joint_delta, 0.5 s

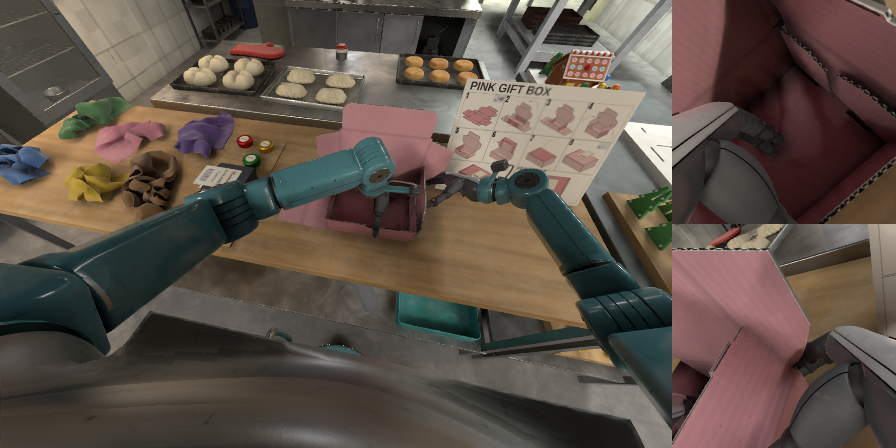R joints 47 30 -38 63 97 -59 21, 565 -135 79, -30 85 -42, 93 17 -33, 94, tips 16 -8 123, 20 100 126, 4 104 126. L joints 61 6 -67 77 43 -85 61, 480 -31 40, -38 -9 -92, -92 7 38, 96, tips 15 8 122, 21 -106 124, 4 -104 125. Torso joints 349. Base. Camera 121 14 542, 54 11 -83, 19 -98 0

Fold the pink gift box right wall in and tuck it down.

R554450492384515434418491t500500500i499489503m502496501 L500481507439533512461500t500500501i500500499m504478496 T499 B500500500
